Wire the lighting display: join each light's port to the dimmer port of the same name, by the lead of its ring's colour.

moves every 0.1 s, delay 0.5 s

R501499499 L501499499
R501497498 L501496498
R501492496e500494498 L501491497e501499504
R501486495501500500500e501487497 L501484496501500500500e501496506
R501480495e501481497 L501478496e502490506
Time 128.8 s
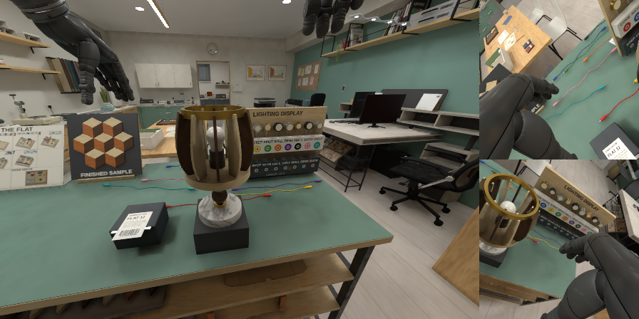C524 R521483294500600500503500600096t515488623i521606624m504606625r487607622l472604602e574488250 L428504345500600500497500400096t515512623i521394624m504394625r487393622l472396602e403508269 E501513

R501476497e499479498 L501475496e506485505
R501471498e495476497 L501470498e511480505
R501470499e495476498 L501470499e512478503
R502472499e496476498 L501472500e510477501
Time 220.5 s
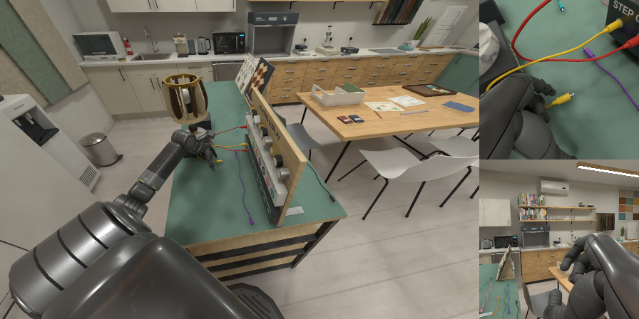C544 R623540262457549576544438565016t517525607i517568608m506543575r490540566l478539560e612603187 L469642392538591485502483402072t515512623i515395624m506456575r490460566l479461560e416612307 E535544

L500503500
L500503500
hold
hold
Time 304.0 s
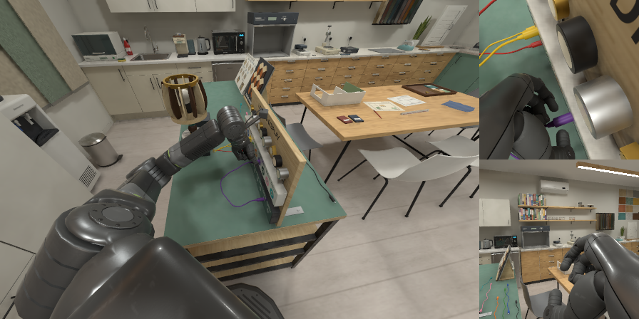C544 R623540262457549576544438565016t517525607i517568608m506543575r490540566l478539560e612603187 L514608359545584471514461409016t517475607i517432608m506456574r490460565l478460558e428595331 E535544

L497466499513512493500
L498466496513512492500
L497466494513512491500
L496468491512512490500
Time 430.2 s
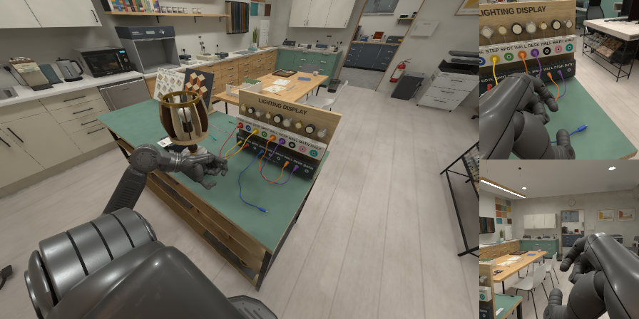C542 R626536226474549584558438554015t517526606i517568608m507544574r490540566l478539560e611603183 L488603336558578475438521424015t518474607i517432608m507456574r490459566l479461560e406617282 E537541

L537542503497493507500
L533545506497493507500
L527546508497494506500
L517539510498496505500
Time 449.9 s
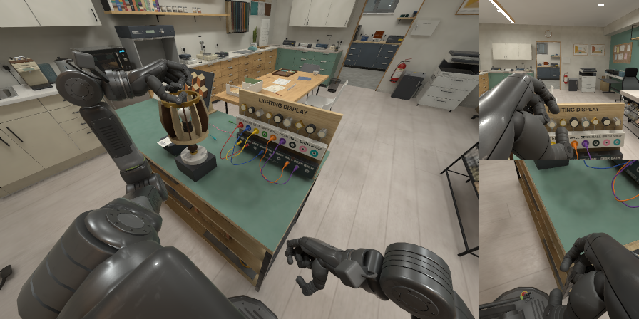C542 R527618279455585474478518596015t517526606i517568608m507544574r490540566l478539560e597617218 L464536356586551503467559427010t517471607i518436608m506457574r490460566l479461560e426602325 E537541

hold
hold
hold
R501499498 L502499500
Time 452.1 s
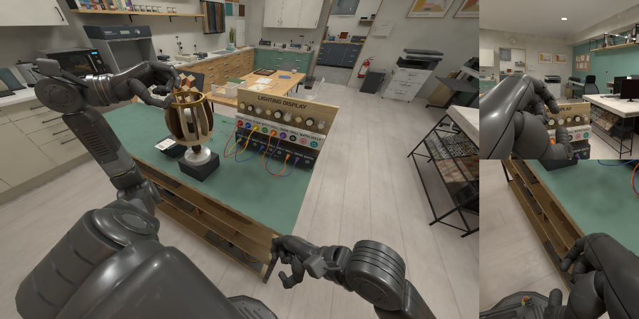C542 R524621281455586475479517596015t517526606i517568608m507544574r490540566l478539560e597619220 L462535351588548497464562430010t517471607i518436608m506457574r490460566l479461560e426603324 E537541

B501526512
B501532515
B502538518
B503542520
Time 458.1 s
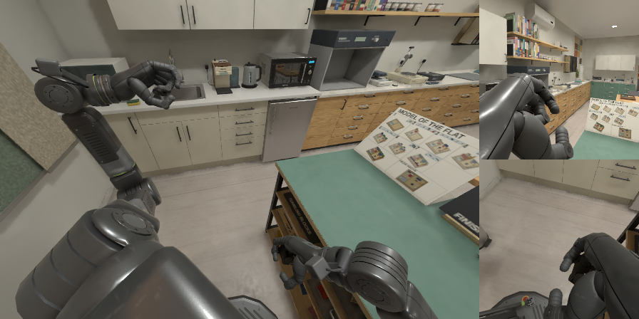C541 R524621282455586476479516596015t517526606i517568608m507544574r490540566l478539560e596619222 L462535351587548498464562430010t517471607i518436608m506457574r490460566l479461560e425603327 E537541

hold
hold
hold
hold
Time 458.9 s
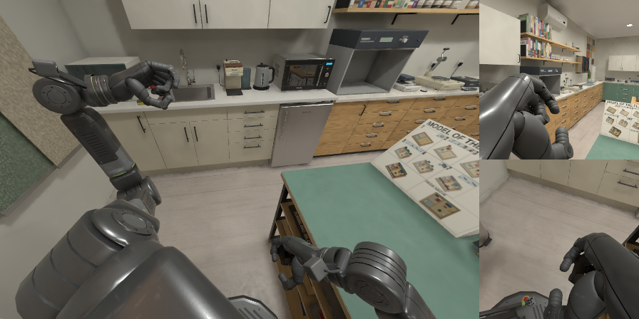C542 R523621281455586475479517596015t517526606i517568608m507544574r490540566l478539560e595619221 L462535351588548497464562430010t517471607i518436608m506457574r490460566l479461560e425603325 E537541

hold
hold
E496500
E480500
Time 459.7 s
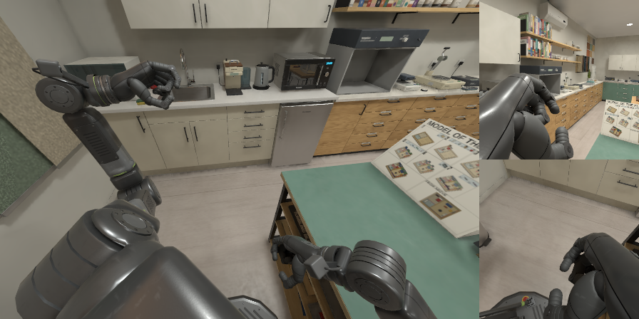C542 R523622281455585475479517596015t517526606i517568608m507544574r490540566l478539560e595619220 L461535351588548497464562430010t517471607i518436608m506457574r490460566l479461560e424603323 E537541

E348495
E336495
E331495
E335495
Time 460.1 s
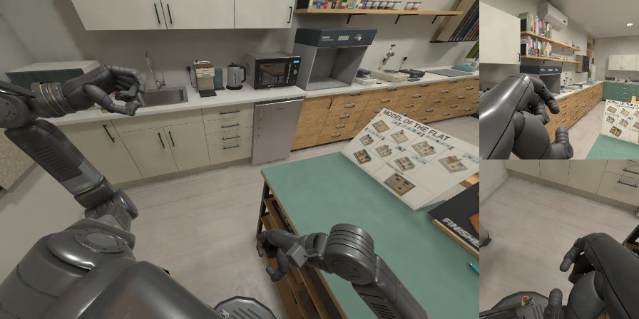C541 R508622286463585464454517587015t517526606i517568608m507544574r490540566l478539560e594619245 L431536337585548520483562423010t517471607i518436608m506457574r490460566l479461560e402603300 E522541

E346495
E364495
E390496
E420497
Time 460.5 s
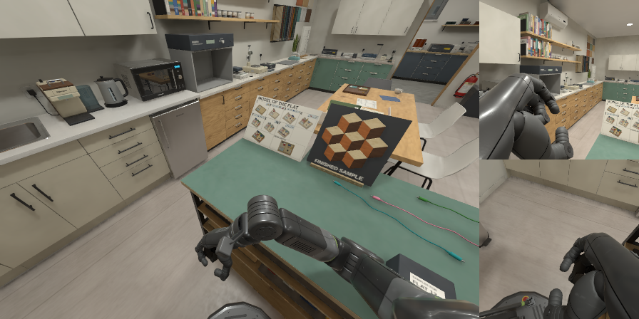C540 R471622279493585448410517540015t517526606i517568608m507544574r490540566l478539560e564619300 L379536271555548568534562429010t517471607i518436608m506457574r490460566l479461560e378604224 E484539

E452498
hold
hold
hold
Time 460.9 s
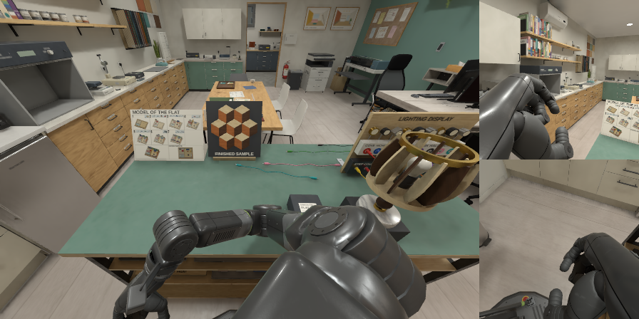C539 R448623254524585454403517481015t517526606i517568608m507544574r490540566l478539560e511620324 L376536195506548587569562462010t517471607i518436608m506457574r490460566l479461560e402604156 E449538

hold
hold
hold
R500487501
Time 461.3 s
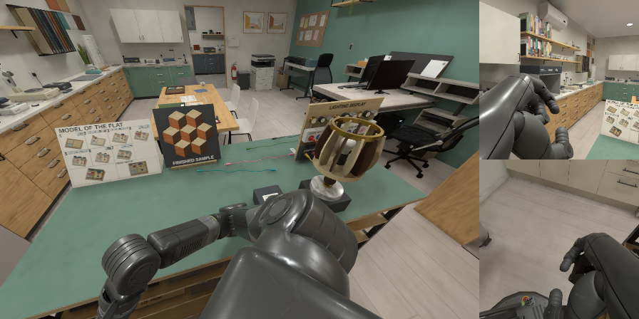C538 R444623245531585458408517466015t517526606i517568608m507544574r490540566l478539560e496620324 L383537175491548587574562473010t517471607i518436608m506457574r490460566l479461560e416604141 E439538

R500472501
R500455501
R500445501
R501440505500501500500e457465506
R503441510500503500500e463450522
R506448523499507501500e483448535
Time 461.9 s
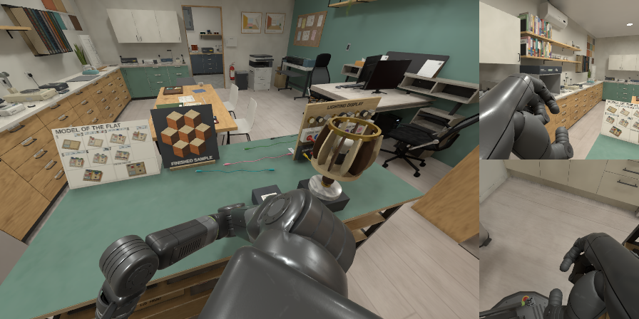C538 R444620245531585458408517466015t517526606i517568608m507544574r490540566l478539560e492618324 L383537174491548587574562474010t517471607i518436608m506457574r490460566l479461560e416604141 E439538

R509455537499511501500
R512471550499514501500
R514484557499514501500
R515494560500514501500
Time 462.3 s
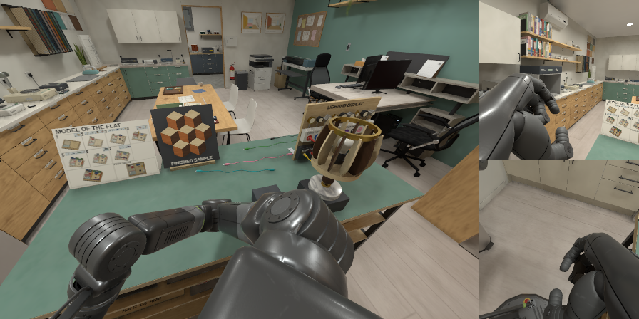C538 R444599246530586458407517467015t517526606i517568608m507544574r490540566l478539560e477606328 L383537174491548587574562474010t517471607i518436608m506457574r490460566l479461560e416604141 E439538

R515498560500514501500
R514500561500514501500e569500523
R514500560500514501500e570500516
R514500561500514501500e571497510
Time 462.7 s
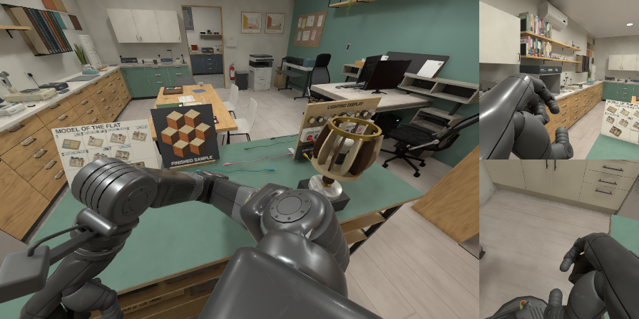C538 R447584260522586454403515481015t517526606i517568608m507544574r490540566l478539560e485594343 L384536175491548587574562474010t517471607i518436608m506457574r490460566l479461560e416604141 E439538

R515500561501514501500e569494505
R514501561501514501500e563495500
R514500560501514501500e555498495
R513500560500514501500e543503490
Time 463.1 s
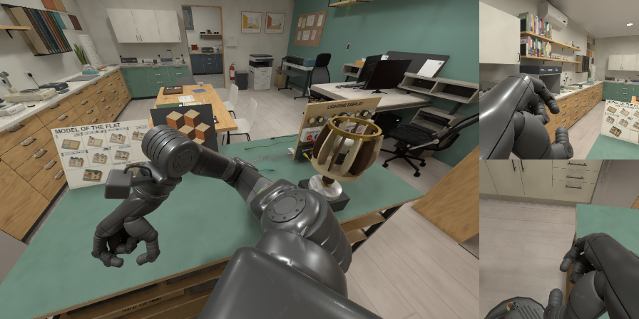C538 R452583283511586450401513500015t517526606i517568608m507544574r490540566l478539560e511594352 L383536174491548587574562474010t517471607i518436608m506457574r490460566l479461560e416604140 E439538

R513499560500514501500e531508488
R513500561501515501500e522511488
R513500560501515501500
R513500560501515501500
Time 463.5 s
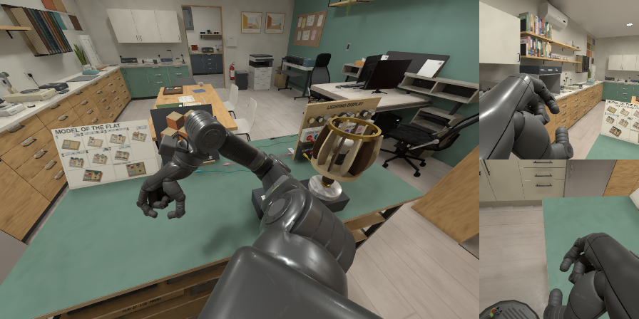C538 R457583307500586449403511520015t517526606i517568608m507544574r490540566l478539560e536592352 L383537174491548587574562474010t517471607i518436608m506457574r490460566l479461560e416604140 E439538

R514501560501514501500
R514501560501514501500
R513500560501515501500
R512500560501515501500
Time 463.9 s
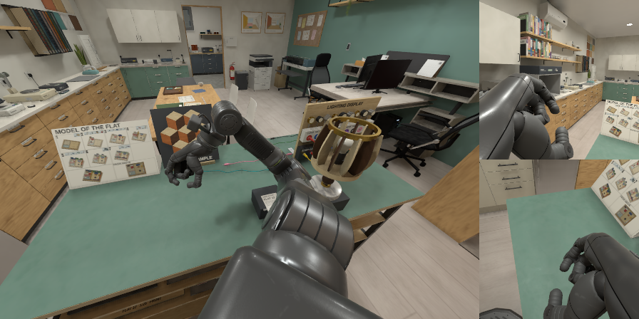C538 R462583330488586451408509538015t517526606i517568608m507544574r490540566l478539560e546596347 L383536174491548587574562474010t517471607i518436608m506457574r490460566l479461560e416604140 E439538

R512501559501514501500
R512501559501514501500
R512500559501515500500
R512500559501515500500
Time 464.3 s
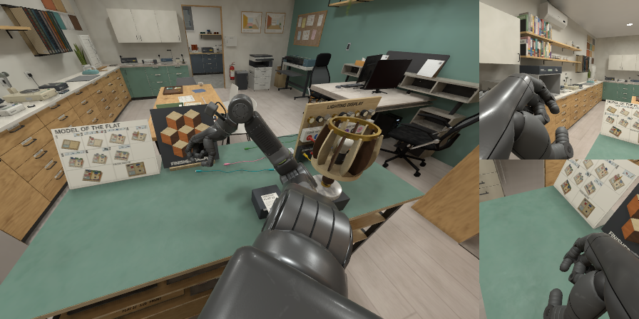C538 R468583354477586455417507555015t517526606i517568608m507544574r490540566l478539560e549597345 L383536174491548587574562474010t517471607i518436608m506457574r490460566l479461560e415604140 E439538

R512500560502515501500
R512500560502515501500
R512501559502515501500
R512505558501515500500
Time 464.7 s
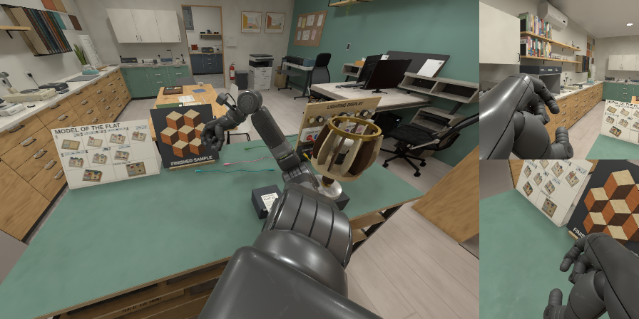C538 R473583377468586461429506570015t517526606i517568608m507544574r490540566l478539560e551594346 L383536174491548587574562474010t517471607i518436608m506457574r490460566l479461560e415604140 E439538

R512511555502514500500
R510523549502515500500
R507536540502515501500
R504550526501515501500
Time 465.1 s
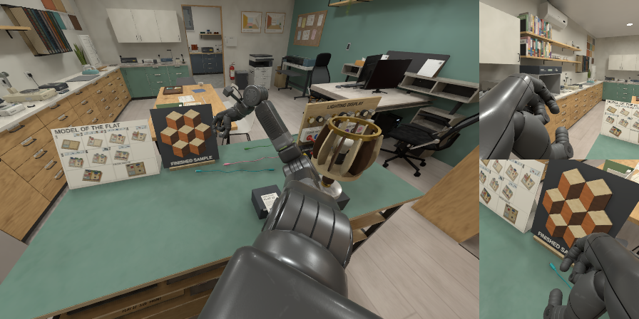C538 R478583400460586469444504583015t517526606i517568608m507544574r490540566l478539560e550588349 L383536174491548587574562474010t517471607i518436608m506457574r490460566l479461560e415604140 E439538

R501558514502514501500
R499562505501509500500
R498561501501504500500
R498561500
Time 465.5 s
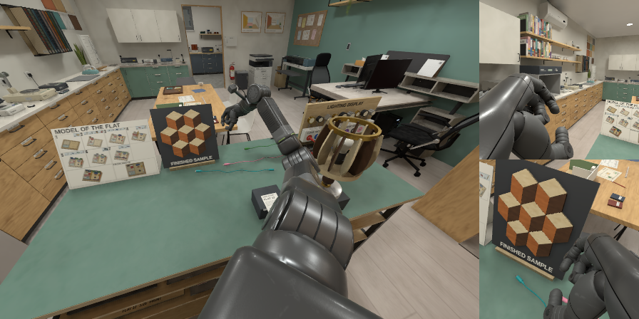C538 R483589421455587479461502592015t517526606i517568608m507544574r490540566l478539560e549586351 L383536174491548587574562473010t517471607i518436608m506457574r490460566l479461560e415604140 E439538

R497561501
R496560505
R496557508
R495547509
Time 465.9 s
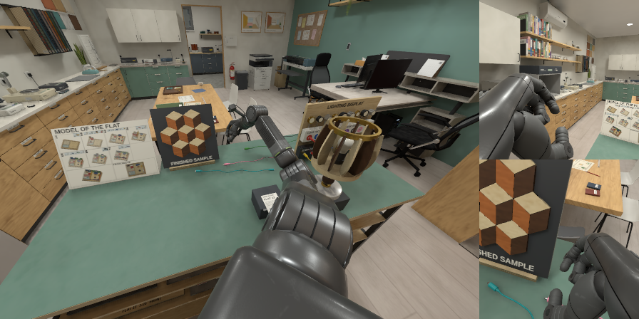C538 R484611428451586487475500597015t517526606i517568608m507544574r490540566l478539560e548599345 L383536174491548587574562473010t517471607i518436608m506457574r490460566l479461560e415604140 E439538

R495532508
R497516505
hold
hold
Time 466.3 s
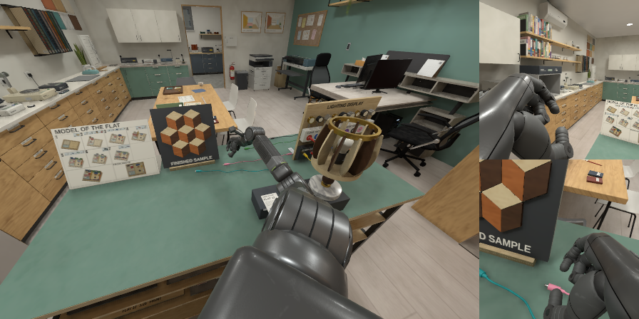C538 R483635429451587487475500597015t517526606i517568608m507544574r490540566l478539560e543606341 L383536174491548587574562473010t517471607i518436608m506457574r490460566l479461560e415604140 E439538

hold
hold
hold
R499499500
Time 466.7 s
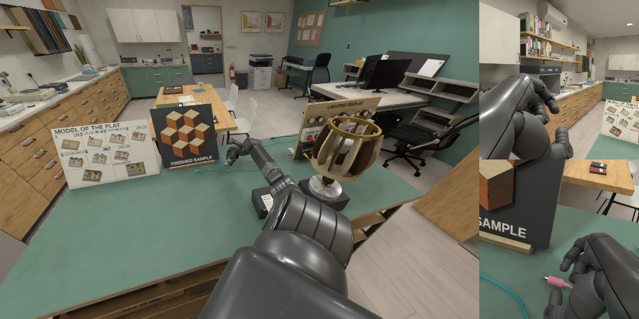C538 R482647431451586487475500597015t517526606i517568608m507544574r490540566l478539560e539608341 L383536174491548587574562473010t517471607i518436608m506457574r490460566l479461560e416604140 E439538

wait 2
R498504503
R497510506
R496517508
R496520508
R497518505
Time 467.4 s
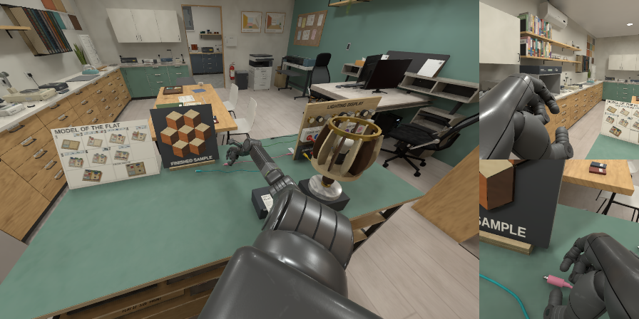C538 R482646431451587488475500597015t517526606i517568608m507544574r490540566l478539560e539608341 L383536174491548587574562473010t517471607i518436608m506457574r490460566l479461560e415604140 E439538

R499512502
R500506500
R500502500
hold
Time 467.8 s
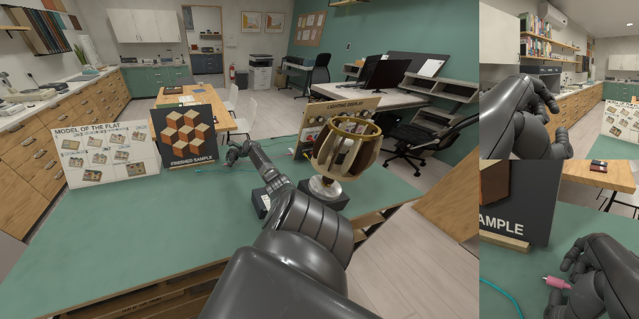C538 R481652434451586488475500597015t517526606i517568608m507544574r490540566l478539560e534607343 L383536174491548587574562473010t517471607i518436608m506457574r490460566l479461560e415604140 E439538

hold
Ri500501500
hold
Rt500502501i500497500
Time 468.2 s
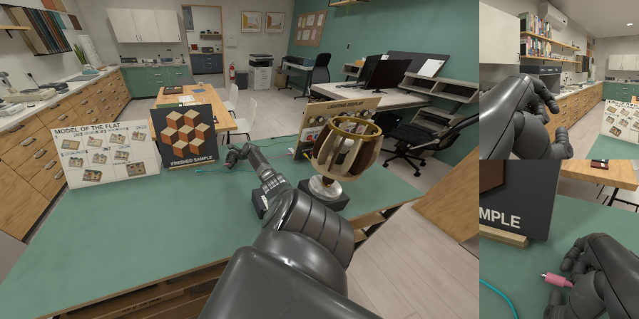C538 R481656435451587488475500597015t517526606i517568608m507544574r490540566l478539560e532607343 L383536174491548587574562473010t517471607i518436608m506457574r490460566l479461560e416604140 E439538

Rt500504500i500495500
hold
Rt500504500i501495500
Ri501495500
Rt500502500i501495500
Rt500502500i501495500
Rt500503500i500495500
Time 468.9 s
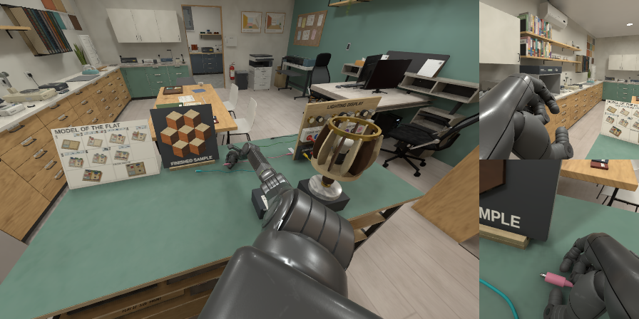C538 R481656435451587488475500597011t517528606i517565608m507544574r490540566l478539560e532607343 L383536174491548587574562474010t517471607i518436608m506457574r490460566l479461560e415604140 E439538

Rt500504500i500495500
Rt500503498i500496497
Rt501513492i503487491m500500498r500501498l501500498
Rt503521486i505480484m500500497r500500497
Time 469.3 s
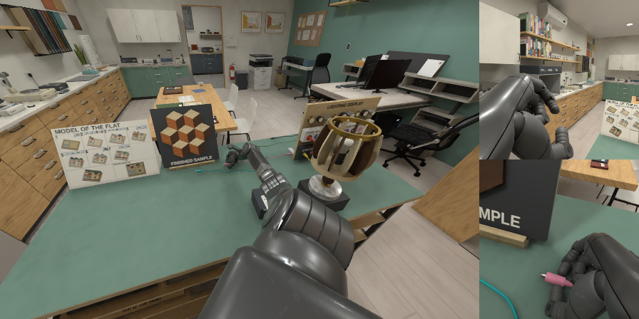C538 R481656435452587488475500597005t518531606i519559608m507544574r490540566l478539560e532607343 L383536174491548587574562473010t517471607i518436608m506457574r490460566l479461560e416604140 E439538

Rt502517491i504484490l501501497
Rt501511494i502488493m500500497r500500497
Rt500509495i502490494m500500497r500500497l501500498
Rm500500497l500500498
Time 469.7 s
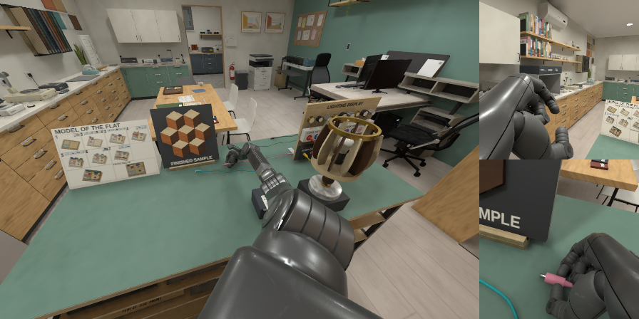C538 R481656435451587488475500597002t518533606i519556608m507544574r490540566l478539560e532607343 L383536174491548587574562473010t517471607i518436608m506457574r490460566l479461560e416604140 E439538

Rt501509495m500500497r500500497l500500498
hold
Rm500500497r500501497l500501498
hold
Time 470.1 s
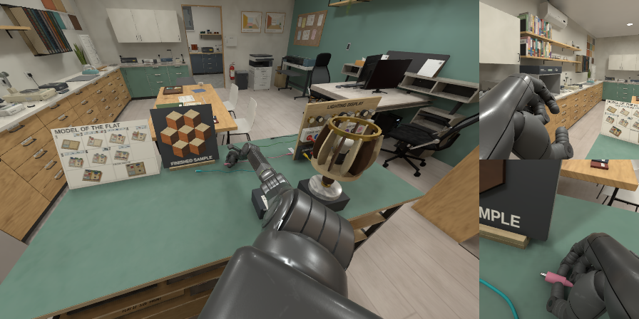C538 R481656435451587488475500597001t518534606i520556608m507544570r490540562l479540556e532607343 L383536174491548587574562473010t517471607i518436608m506457574r490460566l479461560e415604140 E439538

R500497499m500500497r500501498l500501498
R499493499
R499487498501498501500
R498481495501497501500m500501499r500501499l500501499
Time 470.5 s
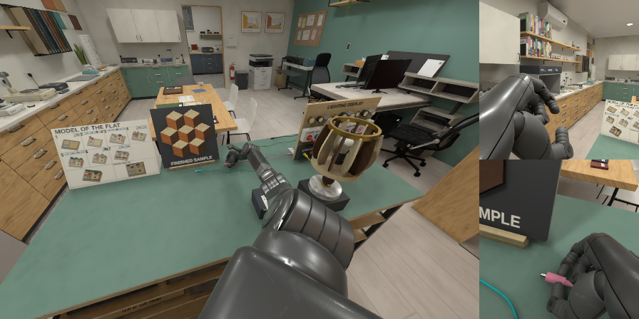C538 R481656435451587488475500597001t518534606i519556608m507544567r490540560l479540554e532607343 L383536174491548587574562473010t517471607i518436608m506457574r490460566l479461560e416604140 E439538

R497475493502496502500
R495470491502496503500
R495466488502494503500r499501499
R494461485502493503500
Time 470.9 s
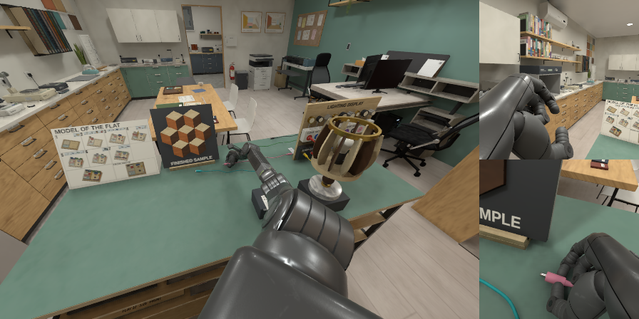C538 R481654435451587488475500597001t518534606i519556608m507544564r490541557l478541552e533607343 L383536174491548587574562473010t517471607i518436608m506457574r490460566l479461560e416604140 E439538

R493455482503492504500
R491450479503492505500
R490448477503491505500t501512494i503487492
R488447475503490505500t501514492i503485490e513493500
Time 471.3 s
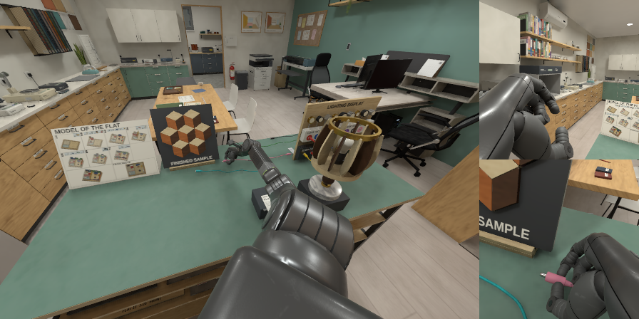C538 R479645432450585487470496595001t518534606i519556608m507545563r490542557l478542551e538607342 L383536174491548587574562473010t517471607i518436608m506457574r490460566l479461560e415604140 E439538

R488448473503490505500t502517490i504483488
R487449471503490505500t502519488i504481486
R487450470503490505500t503521486i505479484
R487451470502490505500t502522485i505478482
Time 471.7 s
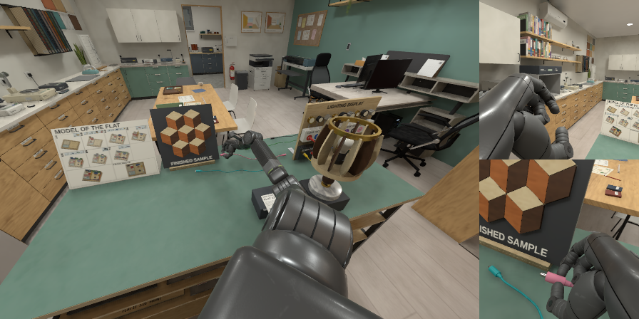C538 R476627424447583486461491592001t518534606i519556608m507545563r489543556l478542551e544606340 L383536174491548587574562473010t517471607i518436608m506457574r490460566l479461560e415604140 E439538

R487452469502491505500t503524484i506476482
R486451469502490506500t502523486i505477483
R486452468502490506500t503523485
R486452468502490506500t503524483i506476480
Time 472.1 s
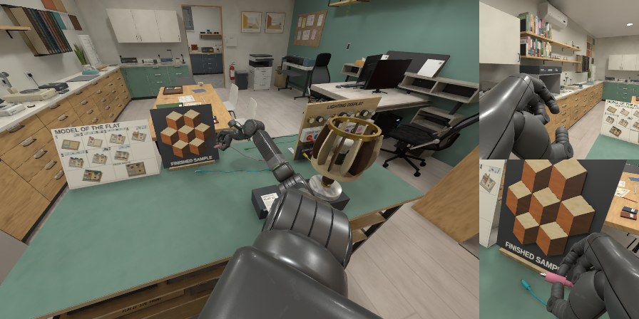C538 R472607413443580482450484585001t518535606i519556608m507545563r489543556l478542551e548604341 L383536174491548587574562473010t517471607i518436608m506457574r490460566l479461560e415604140 E439538

R485453466501490506500t502521487i505479484m500500499r500501499l500500499
R485453465501490506500t502517490i504482487
R485455464501490506500t501513493i503486491
R484457464502490506500t502515491i504484489
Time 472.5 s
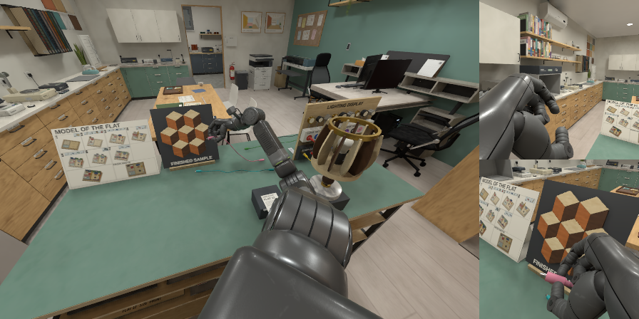C538 R466588401440577477441477577001t518535606i519556608m507545563r489543556l478542551e548601343 L383536174491548587574562473010t517471607i518436608m506457574r490460566l479461560e415604140 E439538

R483460462501490506500t502518489i504481487
R483463460501490506500t502517490i504482487
R482467458501490506500t501513493i503486491
R481471456501489506500t501512493
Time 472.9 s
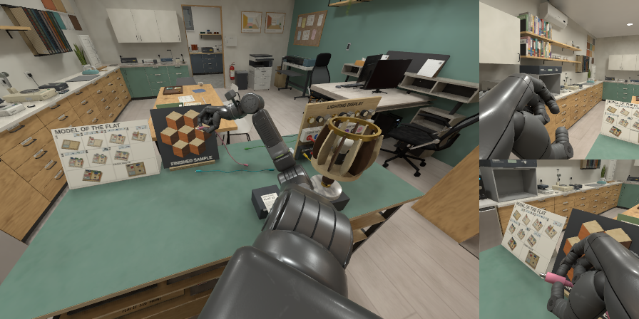C538 R461569388438573471433470568001t518535606i519556608m507545562r490543555l478542550e546597347 L383536174491548587574562473010t517471607i518436608m506457574r490460566l479461560e416604140 E439538

R480476453500489506500t501511494i503487492
R480481452500490506500t501514492i503485490
R479485450500490506500t502517491i504483488
R479489449500490506500t502519489i505481486
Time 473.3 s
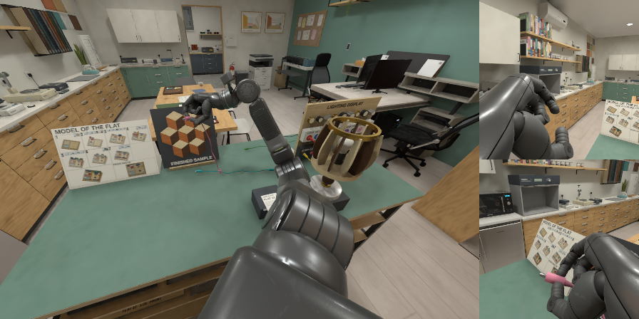C538 R455554372437569464427464558001t518535606i519556608m507545562r490543555l478542550e543591351 L383536174491548587574562474010t517471607i518436608m506457574r490460566l479461560e416604140 E439538

R478492447500489506500t502521487i505479484
R478495447499490506500t503524484i506477481
R477497446499490506500t503525483i506476480
R478499447499490506500
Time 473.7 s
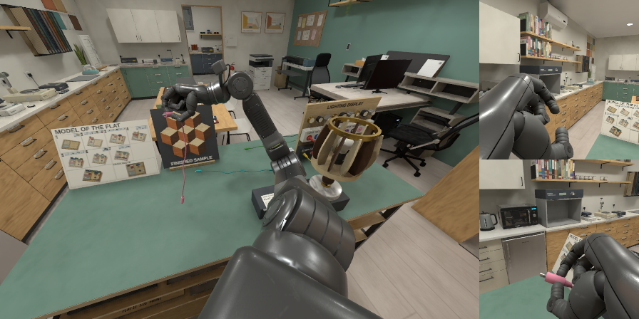C538 R447545353437564456423457548001t518535606i519556608m507545562r490543555l478542550e539589353 L383537174491548587574562474010t517471607i518436608m506457574r490460566l479461560e416604140 E439538

R478500446499489506500
R478500447499489506500
R478499448499490506500
R480499453499491505500
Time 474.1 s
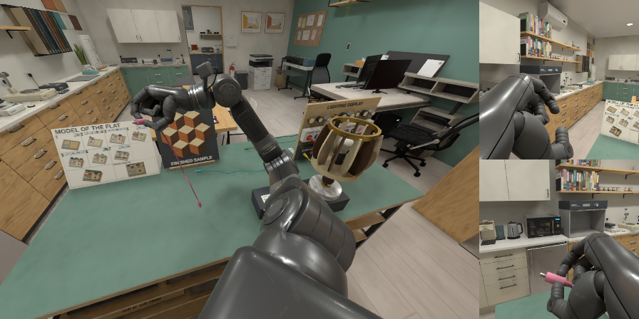C538 R439542332439560447421451537001t518535606i519556608m507545562r490543555l478542550e532590354 L383537174491548587574562474010t517471607i518436608m506457574r490460566l479461560e416604140 E439538

R483499459499492505500
R486499464499493504500
R488499469499494503500t502521487i505479484
R490499475499495503500t501517490i504482487m500501499r500501499l500500499
